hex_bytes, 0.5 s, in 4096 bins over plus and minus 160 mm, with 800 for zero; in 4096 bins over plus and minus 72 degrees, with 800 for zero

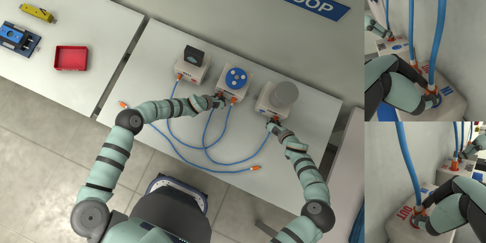R 412 1165 222, 39 68 62, -90 14 41, 3, tips 14 30 104, 14 52 106, 6 38 52. L 171 1165 336, 24 64 73, -90 -14 42, 4, tips 14 -28 104, 13 -51 105, 6 -38 52. Base. Camera 1214, 0 98 18, 100 0 0

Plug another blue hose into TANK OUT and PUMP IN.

8018067F8800800800F0F7EE7228437D78F08518017FF7FD800800800800800800ED77E68DE84A7D9717851800800800800800800
